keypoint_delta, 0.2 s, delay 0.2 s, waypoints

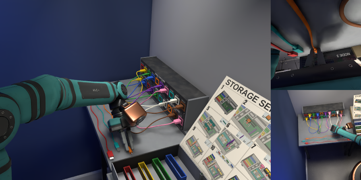R -10 624 673, 28 70 -65, 92 0 39, 10. Camera 641, 1 48 88, 100 -2 0

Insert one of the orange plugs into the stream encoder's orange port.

R484445498546501521523501521
